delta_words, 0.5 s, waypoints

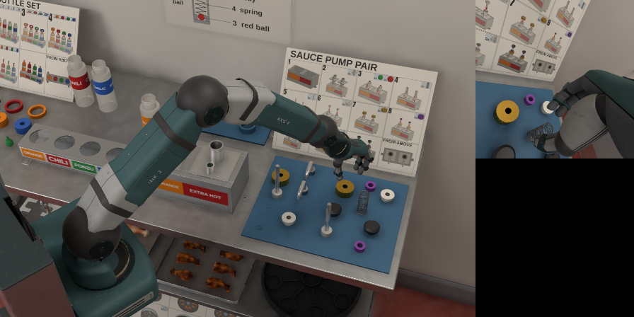R 246 1206 1134, -1 100 0, 87 0 49, 40, tips 15 19 125, 21 75 125, 4 75 125. Base. Camera 1350, -2 71 70, 100 3 0

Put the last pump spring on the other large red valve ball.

R right 43 down 31 near 14 cw 3t500500500i500500500m500499500 B500500500
